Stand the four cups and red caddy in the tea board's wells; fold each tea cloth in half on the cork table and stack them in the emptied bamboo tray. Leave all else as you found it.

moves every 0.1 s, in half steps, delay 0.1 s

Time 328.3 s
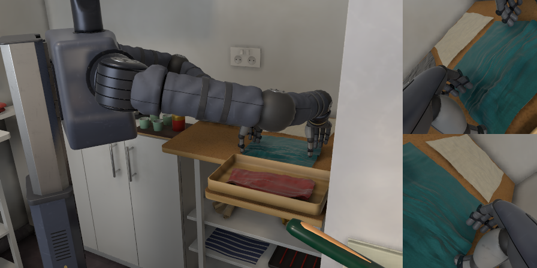C522 R587630539501600502534498594054t515513625i521581625m504581625r488582622l472584610e537565450 L537629550507599508432510427067t516494624i521413625m504413625r487412622l472410609e476571596

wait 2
L502500504
L503500510498500500500
R500500502 L507500518496498502500
R500500504500498500500 L511502523496498504500
R500502504 L515504529496498504500
R502502504500498500500 L516502533496496504500
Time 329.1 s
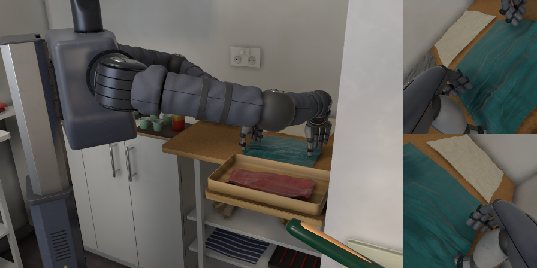C522 R587630540501600502533498594054t515513625i521581625m504581625r488582622l472584610e537566451 L539629554505600505433507426067t516494624i521413625m504413625r487412622l472410609e474571599

R504504508500496500500 L514504533496496504500
R503508514500492500500 L513506529496498504500
R503514514 L509514520496498504500
R502520508 L505520512
R500518502 L504520504
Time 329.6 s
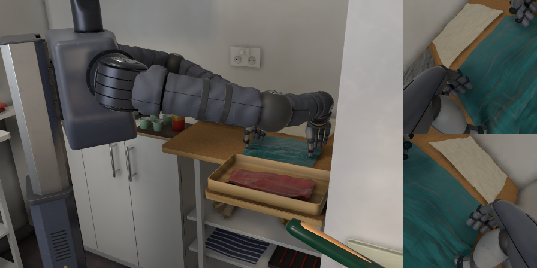C522 R587632542500600502529498596054t515513625i521581625m504581625r488582622l472584610e537568455 L542632561501600502435502424067t516494624i521413625m504413625r487412622l472410609e472572601

R502510500 L502514502e500500500
hold
hold
R498500500 L500500500
hold
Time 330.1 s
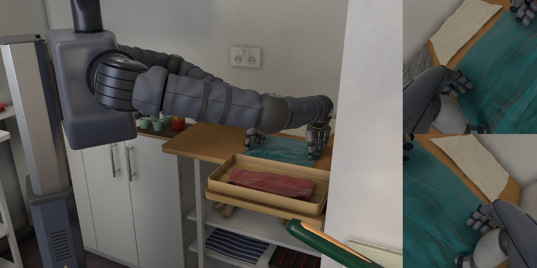C522 R588634543500600502529498596054t515513625i521581625m504581625r488582622l472584610e536569456 L543634562501600502435502424067t516494624i521413625m504413625r487412622l472410609e472572601

hold
R500502500 L500502500
R500504500 L498506500
R500504500 L498506500
hold
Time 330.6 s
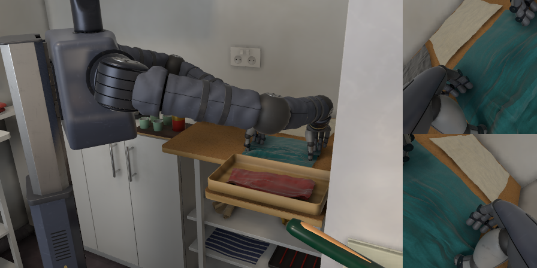C522 R588634542501600502529498596054t515513625i521581625m504581625r488582622l472584610e536569456 L543635561502600502435502424066t516494624i521413625m504413625r487412622l472410609e472572601

hold
Lt499500501
Rt499499499
hold
Lt499501500
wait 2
R502504502t500508501i500492500m500492500r500492500l501493500 L500504502t499495500i500508500m500507501r500507500l500509500
R502504504t500512501i500488500m500488500r500488500l501489500 L502504506t500490500i500512500m500512501r500512500l500513500
R504506504i500488500m500488500r500488500l500490500 L504504508t500489500i500512500m500512500r500512500l500512500
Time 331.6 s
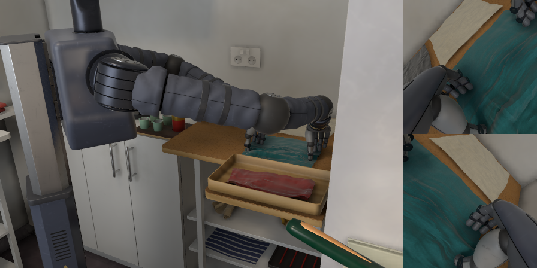C522 R588634542500600502529498596046t515513625i521574626m504574626r488575622l473578610e536569457 L543635561501600501435502424058t515492625i521420625m504419626r487419622l472419609e472572601

R504506508t500499500i500488500m500488500r500488500l500490500 Li500512500m500513500r500512500l500512500
R505506510502498498500t500513498i500494499m500497499r500494500l500492500 L505504510t500490500i500512500m500513500r500512500l500512500
R506508508t500502499i500497500m500497500l500498500 L505504510t500494500i500511500m500510500r500511500l500505500
R506506506504500500500t500511498i500496499m500498499r500495500l500493500 L505506510502500498500t500491499i499503499m500501499r500506500l500504500
R504506508t501522496i500490497m500493498r500494500l500493500 L505506510t501477496i499509497m500504498r500505500l500505500
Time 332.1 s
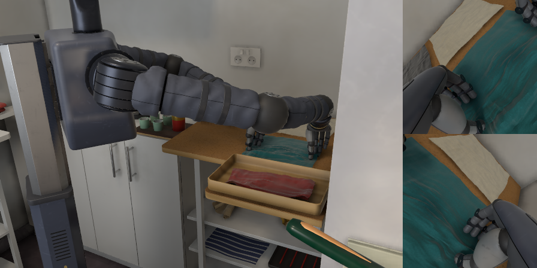C522 R588634544501600503529497596035t516514624i521563625m504565625r488564622l472567610e536570458 L543634563502600502435502424036t515486625i521436625m504435625r487436622l472432609e472572601

R503506510t500508500i500498500m500499500r500496500l500495499 L505506510t502465491i499514495m500507497r500504500l501506500
R503506510504500498500t500516498i500495499m500497500r500497500l500496499 L505504510502500498500t503467490i500514495m500509497r500504500l501505500
R504504508t499505500i500502501m500501501l500498500 L504502506t499506503i501494503m500499502r500498500l500498500
R504506506t501520496i500494499m500496499r500498500l500498500 L504500506t499512505i500492503m500496502r500501500l500501500
R504506508t500508499i500499500m500498500r500498500l500498500 L506500506502500500500t500499501i500501501m500500501r500504500l500504500
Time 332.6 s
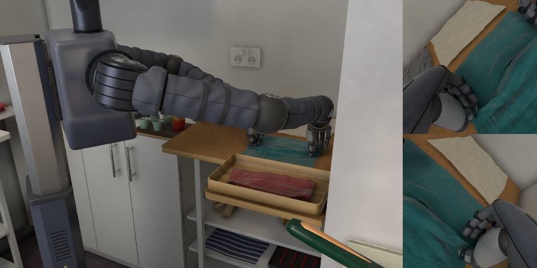C522 R589635545501600504529496596016t516528624i521557624m504561625r488558622l472560609e536571460 L544635565503600503435504424010t516465623i521440624m504439625r487438622l472437609e471572602

R504506508504500498500t501518495i499493498m500495499r500497500l500497500 L504502506t502480493i499512496m500506498r500506500l500506500
Rt499500501i500503501m500501501r500502500l500503500 L504502506502500498500t501484495i500509498m500506499
R502504504502500500500t499498502i500508502m500504501r500507500l500507500 L504500506t499511503i500492502m500496501r500494500l500495500
Rt499492503i501510502m500506501 L504500506t499514504l500493500
Rt499493503i500505501m500504501 Lt499512504
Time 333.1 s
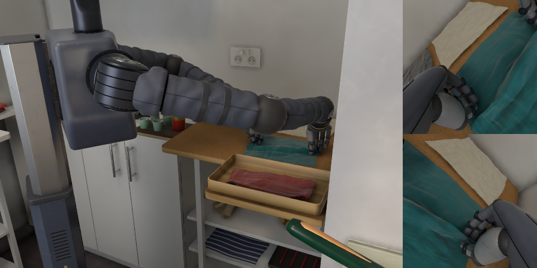C522 R589635547502600506529494596011t515535623i521561625m504562625r488562622l472564609e535571460 L545635566504600504435505424008t516463623i521441625m504440625r487439622l472437609e471572602

Rt499493502 Lt499506502i500496501
Rt499492502 L500502500t499506501
R500500500t499492502 L500500500t499506501
Rt499491502 Lt499507502
R502502498m500499500
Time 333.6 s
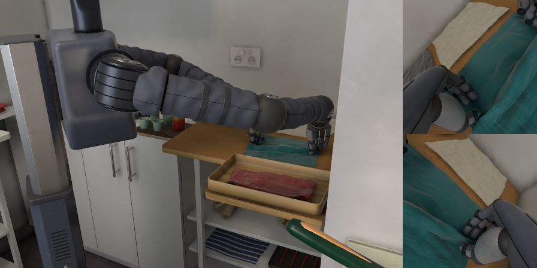C522 R589634547502600506529494596016t515532625i521562625m504563626r488563622l472565609e535571460 L545635567504600504435505424016t515468624i521437626m504438625r487437622l472435609e471572602

Rt500493501 L500502498
Lt499505501
hold
Rt500493500i500501500m500502500r500501499l500501500 Lt500507501i500498500m500498501r500498500l500498500
R500504498502500500500t499492500i500502500r500502499l500502500 L500504500496500504500
R500504498504500498500r500502500 L500504500492500508500t500508500m500498500
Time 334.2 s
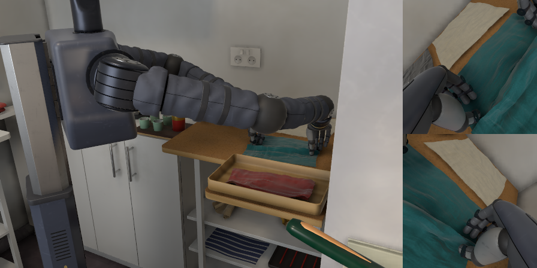C522 R590634547502600507529493596020t515529624i521563625m504564626r488564621l472566609e535571460 L546634567503600503435504424019t515470625i521436626m504436626r487435622l472434609e471571602

R500504496504500498500 L500506500492500508500
R500506494504500498500t500494500 L500504500490500507500
L500504500492500508500
Lt500499500i500502500r500501499
R498504494t500493501m500499500r500499500l500499500 L500506498t501488497i500506498m500502499r500506499l500505500
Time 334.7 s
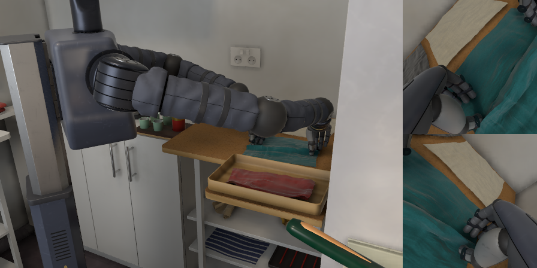C522 R590634547503599510528490595022t515528623i521564625m504564626r488566622l472567609e535572459 L546634567497600496435495424026t514476625i521434626m504435625r487435622l472433609e471571603

R497506490t501506499i500495499m500497499r500493500l500493500 Lt502477494i500511497m500505498
R495506486t502516496i500490497m500495498 L500504500t503473490i500515495m500507497
R493506484t502522493i500488496m500494497 L502502504t500506502i500497501m500498501r500496500l501497500
R493504488t500495502i500505501m500503501r500505500l501506500 L505502510r500494500l501495500
R495500490i500509503 L505502510
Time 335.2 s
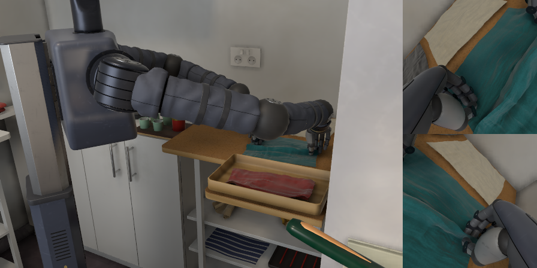C522 R588635544503600509528490595003t516541621i521557623m504560624r488560622l472562609e536572454 L546635567497600496435495424010t516465623i521442624m504439624r487437621l473435609e471572603

R495502488t499486504i500509502m500506501 L505504512i500492502m499495502l500498500
R495506488t499488503i500503500m500502500 L505504514i500492502
R495508488t500489503 L505504514i501491502m499495502
R495510486t500488502 L507506512i501491502m500495502
R493510484t500487502 L507506512i501491502m500495502
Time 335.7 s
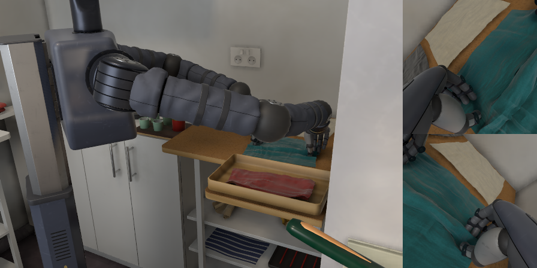C522 R586634541504599510528489595016t515534623i521565625m504565625r487565622l473568609e536572450 L547635570497600496435495424018t515471624i521438624m504437624r487435621l473433609e470571603

R493510484t500486502 L507504512i500491502
R495510484 L507504514i500490502m500494502
R495512484t501487502 L507506512i500491502
L505506510
Rt501486502
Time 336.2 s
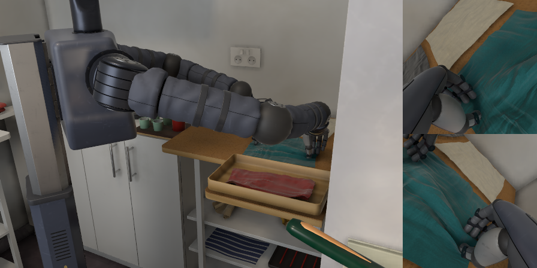C522 R585634538504599510528489595019t514531623i521565625m504565625r487565622l473568609e536572446 L548634572497600496435495424021t515471624i521435625m504435625r487435621l473433609e470571604

Rt501486503
hold
Rt502482502i500504500m500504500r500504500l500504500 Lt500503500i500489501m500493501r500497500l500497500
R500512496t502471500i500512500m500512500r500512500l500512500 L502504504t500512501i500480501m500484501r500489500l500488500
R502512498t503462498i500518500m500518500r500517500l500515500 L502502504502500500500t500517500i500471499m500475500r501485501l500483500
R504510500t502463497r500514500 L502498504i500472498m499477499r501487500
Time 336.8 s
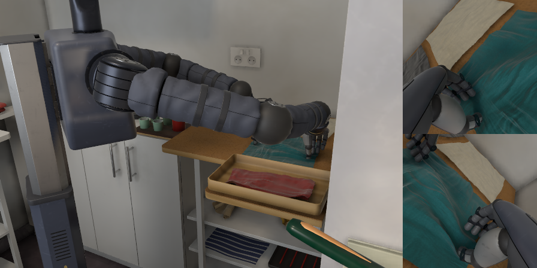C522 R585634539504599510528489595043t516518625i521576625m504576625r487576622l473579609e536571447 L548634572497600496435495424045t515481625i521421626m504421626r487425622l472422610e470571604

R506510502498500504500t502468496i500507500l500506500 L502494502502500500500i501480497m499483498
R506510504t502476496l500504500 L502490498i500492498m499494499r500497500
R505508510498500502500t500486497 L499486490502500498500i500510501m500507500
R506504508t500495498 L495488486i500514502m501511501
R506502506496500500500t500501499 L493494486502500498500i500512502m501509501
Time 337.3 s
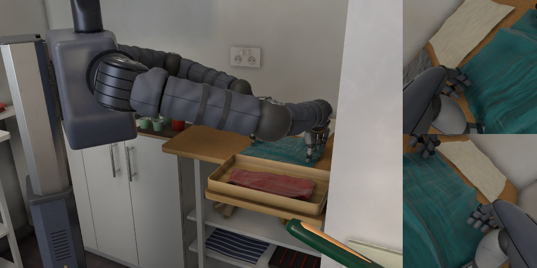C522 R586635541501600508529492596079t519490622i521583625m504584625r487584622l473586609e536572451 L548632571498600498435497424062t515489624i521412625m504413625r488417622l473415609e470570604

R504502506494500502500t500507500 L491500484502500498500m500505500
R504502506494500502500t499511501 L491502484502500498500m500502500
R502500504496500502500t498509503i500499500r500499500l500499500 L493502484502500498500i500501500
R500500504496500502500t497518503i500492500m500496500r500493500l500493500 L493504486
R500502504494500500500t499529501i500485499m500492499l500493500 L494508492502500500500
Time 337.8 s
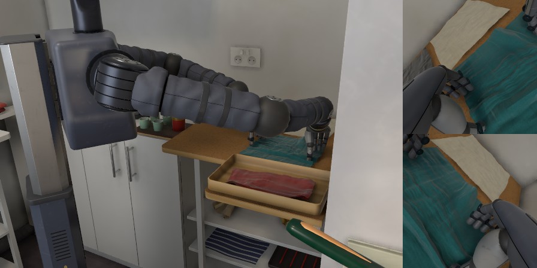C522 R587635542499600502529498596067t517500624i521581625m504583625r487582622l473584609e536570456 L546632567500600500435500424056t515488624i521417626m504418625r488417622l473415609e471571603

R502502504496500500500t500536498i500483498m500490499r500494500l500495500 L496512496
R500504504498500502500t501530495i500485497m500490498r500494500l500494500 L500512500
R500504502498500502500t499495500i500509501m500502501l500497500 L502510502
R500502498t498477502i500519502m500511501r500508499l500508500 L500504500
Rt498478502m500514502
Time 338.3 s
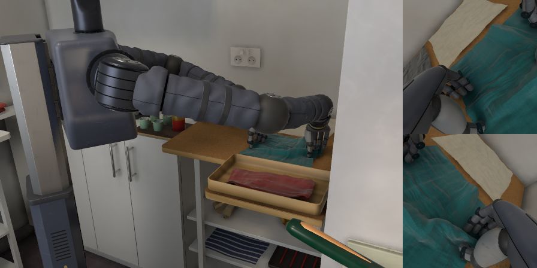C522 R587635543499600500529501596039t516521624i521574625m504576624r487575622l472578610e536570458 L545634566500600500435500424056t515488624i521417626m504418625r488417622l473415609e471572602

Rt499485500i500513500m500512501
Ri500508500m500508501r500503500
Rt500499500
Rt500502500i500500501
Ri500497500m500506501
L502502502
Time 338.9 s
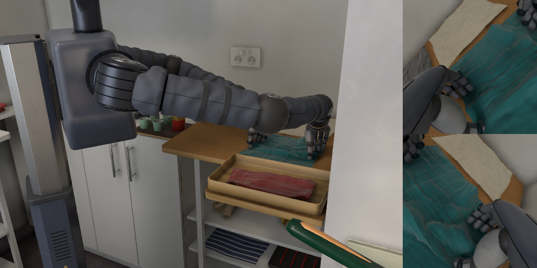C522 R587635542499600500529500596061t515509624i521586626m504584625r487584621l473585609e536570457 L545634566500600500435500424056t515488624i521417626m504418625r488417622l473415609e471572602

Ri500497500
Rm500505501
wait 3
R500508500m500504502 L500506500
R500510500 L500510502
R500512500 L502512502
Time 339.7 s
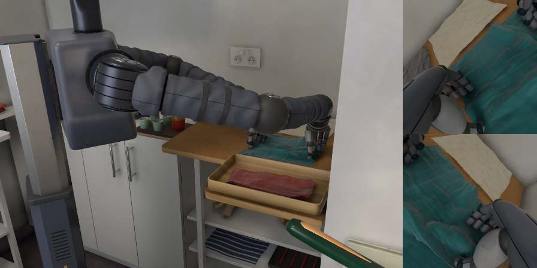C522 R587635542499600500529500596059t515509624i521583626m504584625r487584621l473585609e536570457 L545635566500600501435501424056t515489624i521417626m504418625r488417622l473415609e471573602

R500514500 L502514502
hold
Rm500504501 L500512500
Lt500500501
Lm500499501
Rt500501501
Li500500499
hold
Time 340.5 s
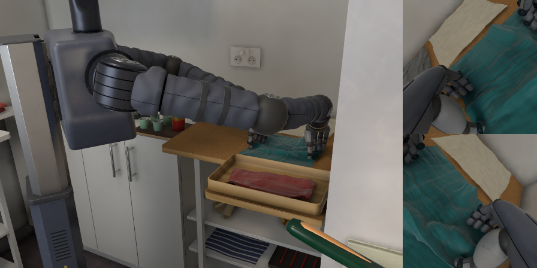C522 R587635542500600500529500596059t515510625i521583626m504584625r487584621l473585609e536570457 L545635566500600500435500424056t515488625i521418625m504418625r488417622l473415609e471573602

hold
Li500500501
Rt501501500 Li500500501
Lt500501500
hold
L502502502t500502500i500499500m500497501r500499500l500499500
Rt501502499m500504501
L502498502t500502499m500497500l500499500
Rm500504501 L500490502t500500499
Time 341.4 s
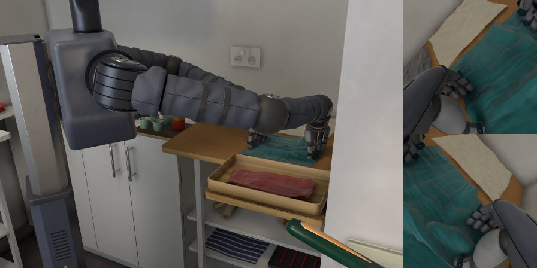C522 R587635543500600500529500596058t515510624i521583626m504584625r487584621l473585609e536570457 L545634566500600501435500424058t515490625i521417626m504417626r488417622l472414609e471573602

Rt500501500i500501500 L502486502m500499500
L502488500m500501500
L504494502
L508498508
L511500515
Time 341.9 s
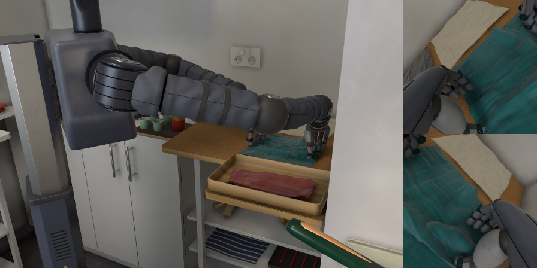C522 R587635543500600501529500596057t516511624i521583626m504584625r487584621l473585609e536570457 L545632567500600501435500424059t515490624i521417626m504416626r488416622l472414609e471571603

R500512500t499500501 L513502517m500501500
L511504513
Rt499499501i500502500 L506506506
Rt499499500i500501500 L502510502
L502516500
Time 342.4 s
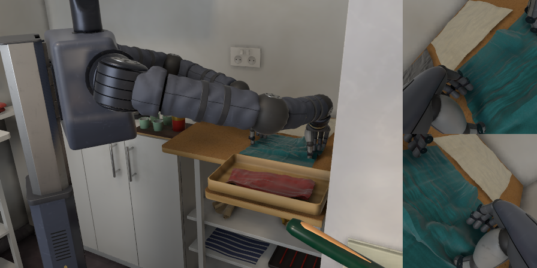C522 R587635543499600500529500596058t515511625i521584626m504583625r487584621l473585609e536570458 L547632569500600500435500424058t515490624i521417626m504416626r488416622l472414609e470572603

Rm500505502 L502520500
Ri500499500 L502518500
L502512502
Rt499499499 Lm500499500
Rm500505501 L500510500t500500501
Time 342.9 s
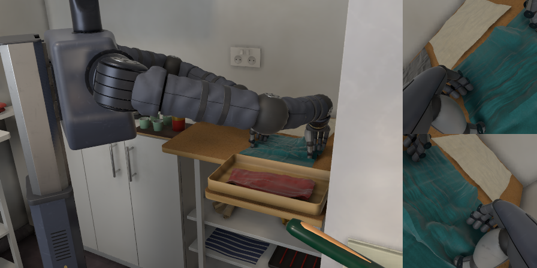C522 R587635543500600500529500596058t515511625i521583626m504583626r487584621l473585609e536570458 L547635569500600501435501424058t515490624i521417626m504417625r488416622l472414609e470573602

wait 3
Rt501500501 L500512502
hold
hold
Rm500505501
Li500500499
hold
Lm501499501
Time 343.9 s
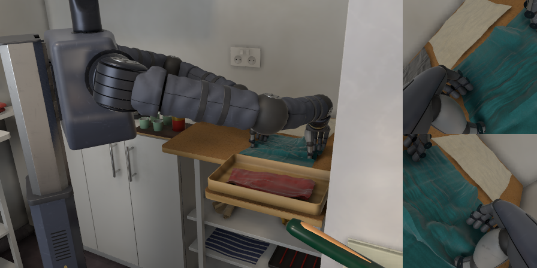C522 R587635543500600500529500596058t515510625i521583626m504584625r487584621l473585609e536570458 L547635569500600500435500424058t515489625i521417625m504417625r488416622l472414609e470573602

L500510500
Lt500501500i500500501m501498501
Rt501500499 Lm500498501
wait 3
Rt500500501 L500512500500500500500
hold
R500514500 Lt501502500
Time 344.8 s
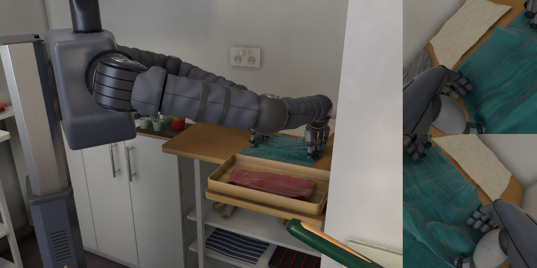C522 R587635543500600501529500596058t515510624i521583626m504584625r487584621l473585609e536570457 L547635569501600501435501424058t515489625i521417626m504417625r488416622l472414609e470573602

Lt501502499
Rt500499500
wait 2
Rt500506500i500494500m500495501r500493500l500494500 Lt500492501i500506500m500506501r500507500l500506500
Rt500503500i500498500m500498500r500494500 Lt500495501i500502500m500502500r500506500
Rt501519497i500491499m500495499 Lt501479498i500509499m500505499
Rt502534492i500484497m500490498r500498500l500498500 Lt503464492i500515497m500510498r500502500l500502500
